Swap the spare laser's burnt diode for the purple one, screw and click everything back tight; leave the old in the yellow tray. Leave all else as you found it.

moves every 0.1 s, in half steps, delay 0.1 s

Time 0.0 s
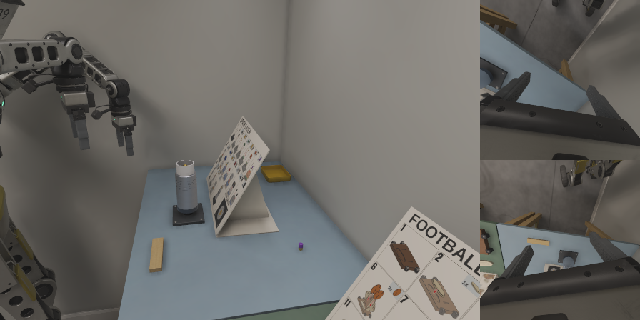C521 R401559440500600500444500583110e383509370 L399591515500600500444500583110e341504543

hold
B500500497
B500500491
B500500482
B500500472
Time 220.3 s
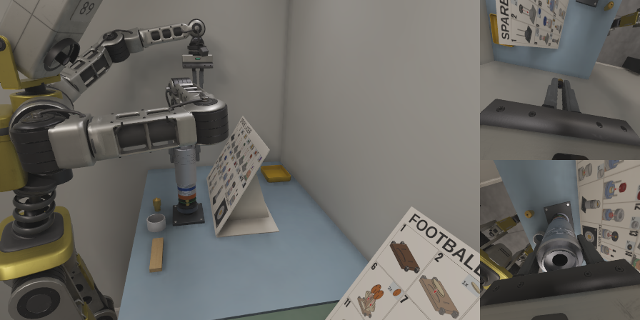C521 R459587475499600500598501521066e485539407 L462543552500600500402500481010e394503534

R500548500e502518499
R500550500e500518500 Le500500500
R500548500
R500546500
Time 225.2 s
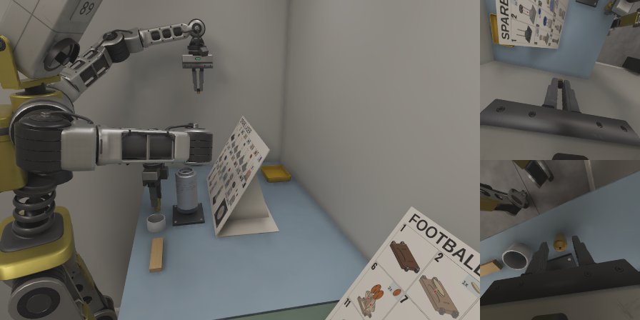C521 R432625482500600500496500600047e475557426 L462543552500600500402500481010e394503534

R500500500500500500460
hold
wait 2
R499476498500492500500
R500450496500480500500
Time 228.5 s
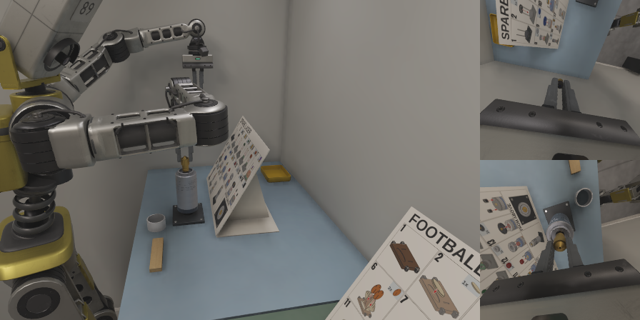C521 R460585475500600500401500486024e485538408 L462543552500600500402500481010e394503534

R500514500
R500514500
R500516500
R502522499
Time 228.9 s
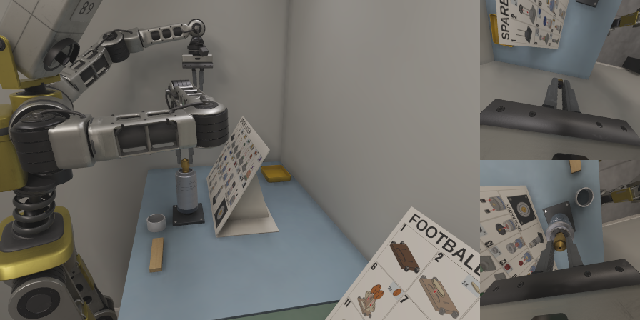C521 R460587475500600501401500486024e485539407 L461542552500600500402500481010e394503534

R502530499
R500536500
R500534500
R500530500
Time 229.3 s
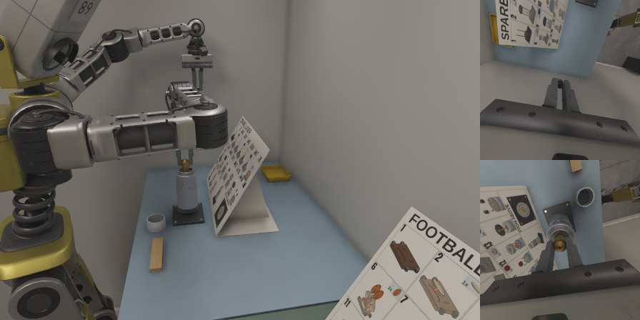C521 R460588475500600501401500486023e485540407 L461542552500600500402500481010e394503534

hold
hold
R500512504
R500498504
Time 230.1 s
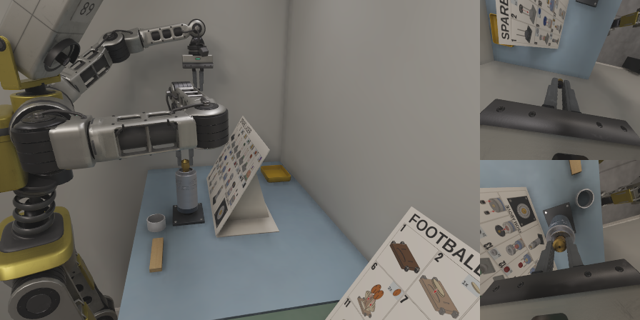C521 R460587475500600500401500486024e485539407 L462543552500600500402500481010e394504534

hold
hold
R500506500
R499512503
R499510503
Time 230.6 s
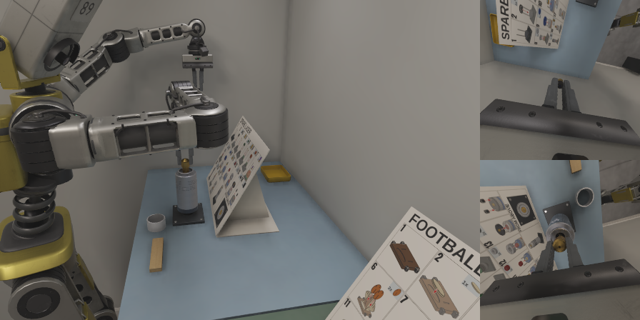C521 R460588475500600500401500486024e485539408 L462543552500600500402500481010e394503534

hold
hold
R501504502
R501496502
R499494503
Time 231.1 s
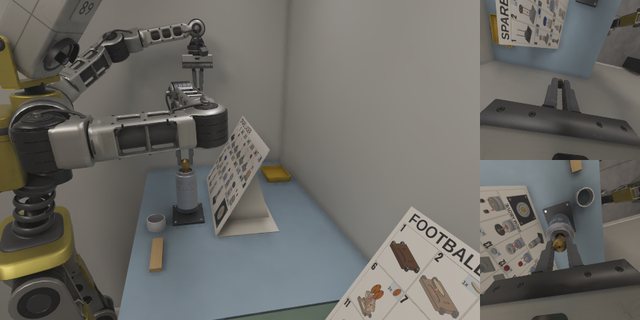C521 R460588475500600500401500486024e485539408 L461543552500600500402500481010e394503534

R499494503
hold
hold
hold
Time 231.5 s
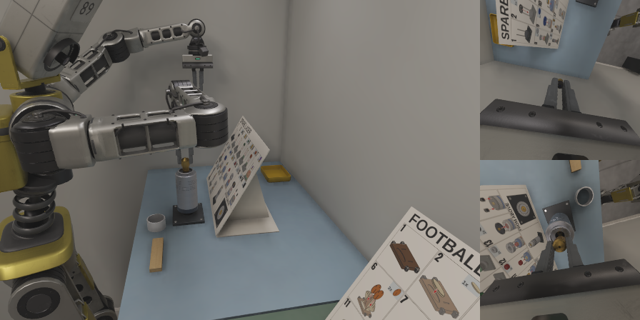C521 R460587475500600500401500486024e485539408 L462543552500600500402500481010e394503534

R500508500
R500516500
R500512500
R500512500
R500512500498500501500
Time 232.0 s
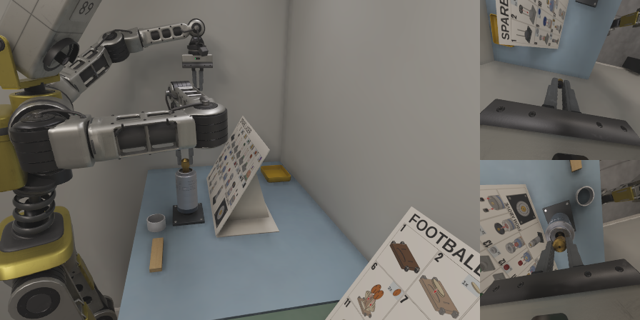C521 R460587476500600501401501486024e485539408 L461543552500600500402500481010e394503534

hold
hold
R500504500
R500496500
R501494497
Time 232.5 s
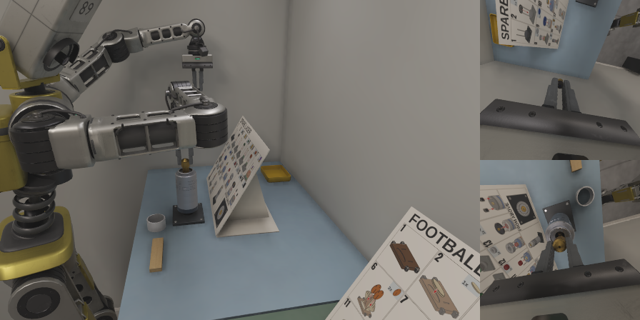C521 R460587476500600500401500486024e485539408 L462543552500600500402500481010e394504534

R500494496
hold
hold
hold
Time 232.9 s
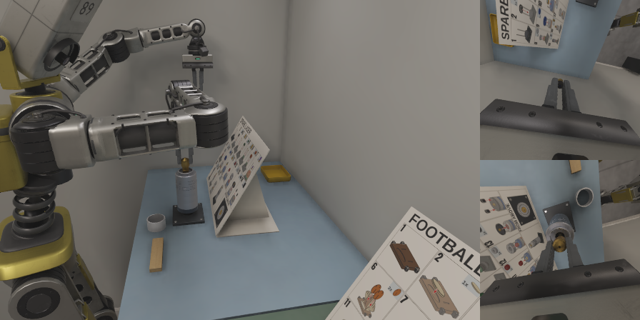C521 R460587475500600500401500486024e485539408 L462543552500600500402500481010e394504534

R500508500
R500516500
R500514500
hold
hold
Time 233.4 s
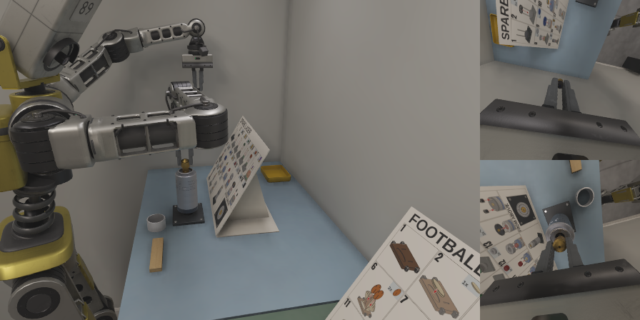C521 R460588475500600500401500486024e485539408 L461543552500600500402500481010e394503534

R500504500
R500496500
R501494502
R500494504
hold
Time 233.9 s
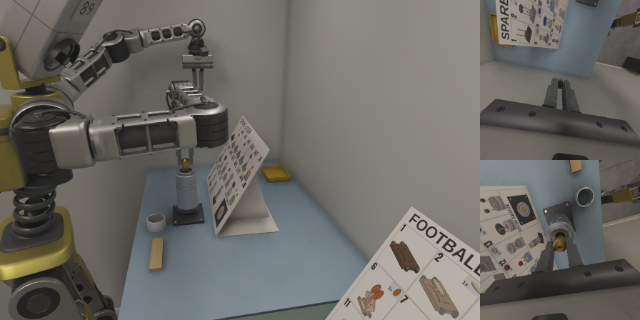C521 R460587475500600500401500486024e485539408 L462543552500600500402500481010e394504534

hold
hold
R500508500e501496497
R500516500
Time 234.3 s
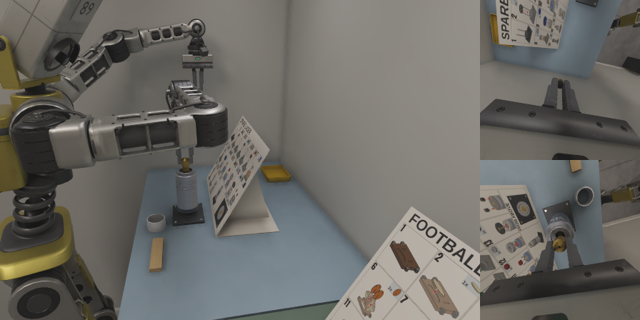C521 R460587476500600500401500486024e485539408 L462543552500600500402500481010e394503534

hold
R500512500
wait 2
R500504500
R500496500
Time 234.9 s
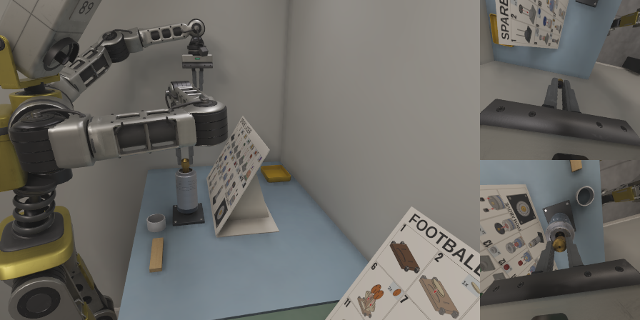C521 R460587476501600500401501486024e485538408 L461543552500600500402500481010e394503534

R499494498
R498494496
hold
hold
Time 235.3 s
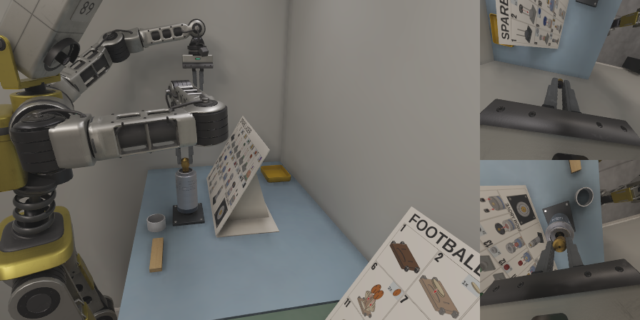C521 R459587475500600500401500486024e485538408 L462543552500600500402500481010e394503534

hold
R500508500
R500516500
R500514500
hold
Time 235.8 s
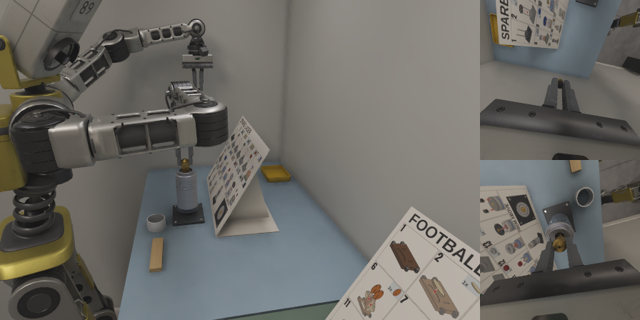C521 R459588475500600500401500486024e485538408 L461542552500600500402500481010e394503534

hold
R500504500
R500496500
R501494502
R503494501
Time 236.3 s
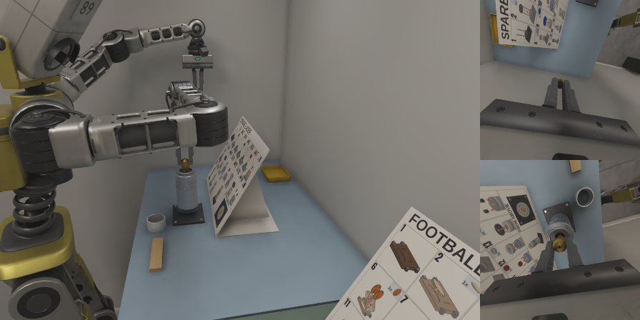C521 R460587475500600500401500486024e485538408 L462543552500600500402500481010e394503534

hold
hold
hold
R500508500
R500516500
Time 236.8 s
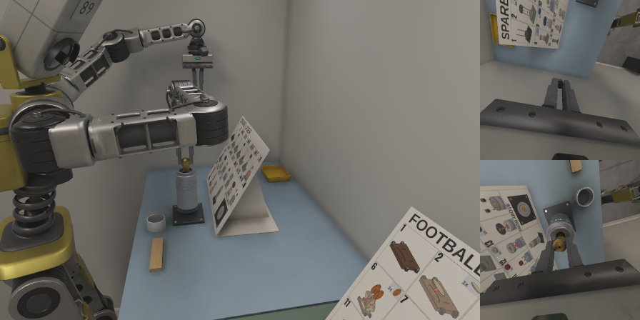C521 R460587475500600500401500486024e485538408 L462543552500600500402500481010e394503534

R500512500
hold
hold
R500504500
R500496500
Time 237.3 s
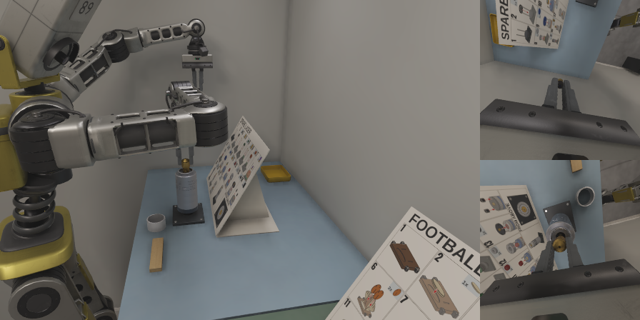C521 R460587475500600500401500486024e485538408 L461543552500600500402500481010e394503534

R497494499
R496494497
hold
hold
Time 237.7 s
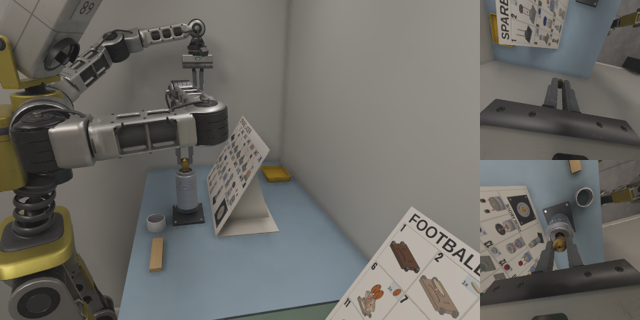C521 R459587475500600500401500486024e485538408 L462543552500600500402500481010e394503534

hold
R500508500
R497516499
R497514499
hold
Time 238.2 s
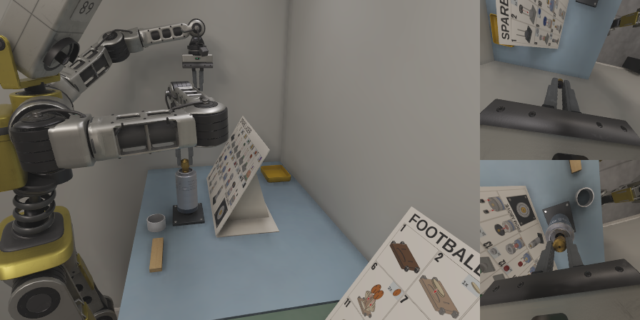C521 R459588475500600501401500486024e485538408 L462543552500600500402500481010e394503534

hold
R500504500
R498496501
R497494504
R498494505
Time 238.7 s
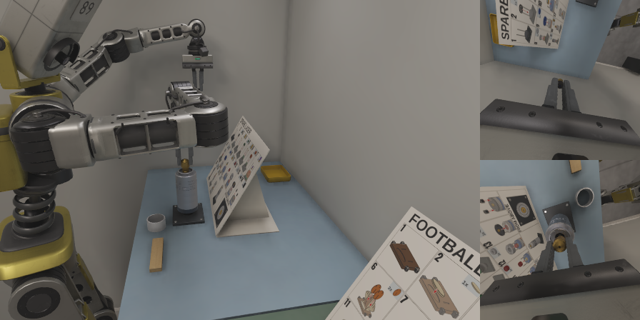C521 R459587475500600500401500486024e485538408 L462543552500600500402500481010e394503534

hold
hold
hold
R500508500
R500516500
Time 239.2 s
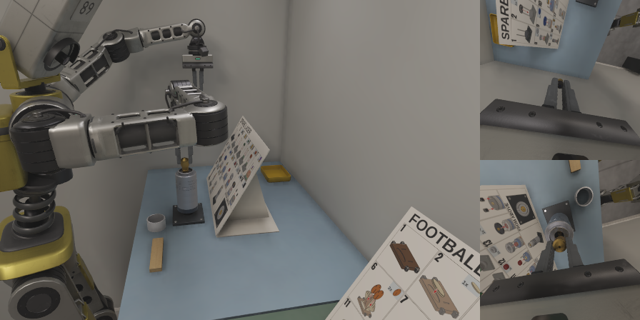C521 R459587476500600500401500486024e485538408 L462543552500600500402500481010e394503534

R500512500
hold
hold
R500504500
R500496500
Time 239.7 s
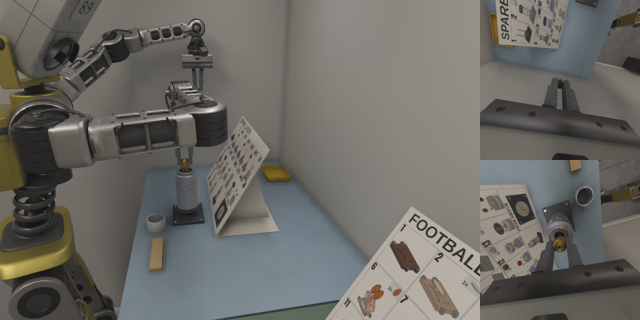C521 R459587476500600500401500486024e485538408 L461543552500600500402500481010e394503534

R503494501
R505494502
hold
hold
